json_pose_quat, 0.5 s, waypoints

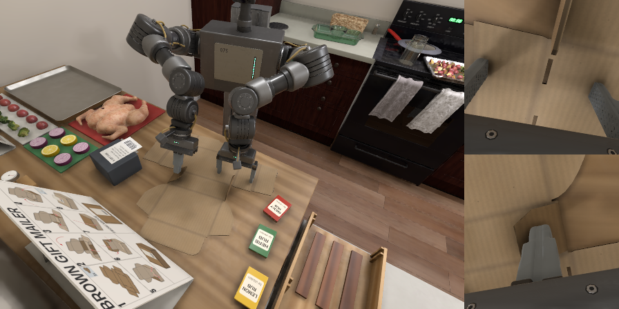R 667 -72 47, 37 -3 -93, -6 -100 1, 0. L 606 119 15, 4 0 -100, -7 -100 0, 109. Base. Camera 1123 196 642, -69 -13 -71, -24 97 6
{"right": {"position": [0.667, -0.072, 0.047], "rotation": [0.008, 0.981, -0.029, 0.190], "gripper": 0.000}, "left": {"position": [0.606, 0.119, 0.015], "rotation": [0.001, 0.999, -0.035, 0.020], "gripper": 0.109}, "base": [0.000, 0.000, 0.000]}

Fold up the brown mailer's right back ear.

{"right": {"position": [0.662, -0.059, 0.025], "rotation": [0.007, 0.982, -0.033, 0.189]}, "left": {"position": [0.605, 0.120, 0.008], "rotation": [-0.001, 0.999, -0.036, 0.018]}}
